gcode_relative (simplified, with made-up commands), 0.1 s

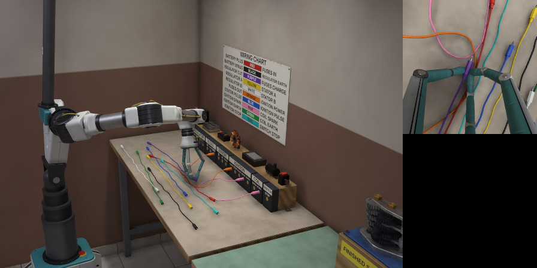R 590 -347 34, -6 -35 -94, -99 16 0, 5, tips 0 -18 198, 5 1 201, -2 2 199. Base. Camera -322 -2151 997, 44 83 -34, 88 -47 0

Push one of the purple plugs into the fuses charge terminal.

G91 G1 X4.3 Y7.9 Z6.4 A0.0 B0.1 C5.1 S19.7
